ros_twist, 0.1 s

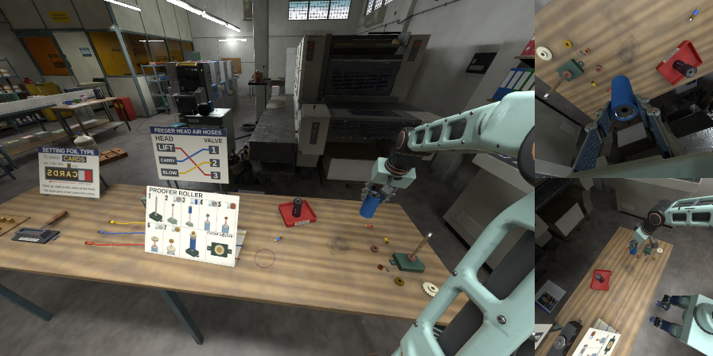R 558 -190 300, 37 -8 -93, 24 97 1, 49. Base. Camera 8 145 730, 82 9 -56, 11 -99 0

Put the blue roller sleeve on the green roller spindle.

twist: {linear: {x: -0.068, y: -0.227, z: 0.057}, angular: {x: 0.01, y: 0.01, z: -0.46}}
gripper: {position: 0.039}
cmd_vel: {linear: {x: 0.000, y: 0.000}, angular: {z: 0.00}}
